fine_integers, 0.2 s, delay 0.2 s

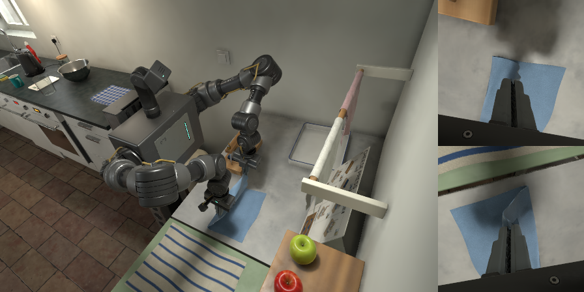R 394 -119 130, -16 0 -99, -99 0 16, 3. L 390 115 127, -15 0 -99, 99 0 -15, 3. Base. Camera 829 -580 1026, -47 58 -66, 84 52 -14
39388,-11913,12987,21363,-21333,-1767,273,38992,11539,12669,-21391,-21454,1694,292,0,0,0

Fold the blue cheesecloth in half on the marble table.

35705,-12198,15117,20532,-20497,-3294,535,35031,11523,15009,-20561,-20627,3136,566,-3,0,0
